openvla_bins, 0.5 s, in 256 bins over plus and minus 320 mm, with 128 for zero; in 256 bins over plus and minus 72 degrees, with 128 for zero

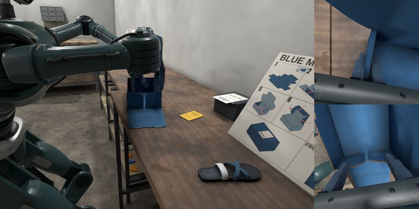R -51 -62 834, -2 93 37, 98 -5 19, 80. L -58 -100 1049, 44 78 43, 11 43 -90, 11. Base. Camera 339, 2 -93 -37

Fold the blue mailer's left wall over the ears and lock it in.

130 124 127 128 128 127 186 129 120 124 124 130 128 59 128 128 128
